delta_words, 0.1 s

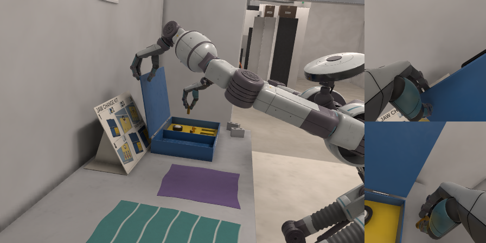R 81 460 1973, -6 100 5, -83 -7 55, 6, tips 22 44 152, 34 69 153, 9 72 154. L -158 239 1552, -9 100 1, 98 9 -18, 28, tips 21 -34 153, 34 -83 154, 9 -83 155. Base. Camera 598, 2 27 96, 100 -8 0

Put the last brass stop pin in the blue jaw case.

R right 24 near 51 ccw 5 close 6t500514496i498495498m499492496 L left 5 down 2 tipaway 0 open 1t500500500m500500500 B500500500
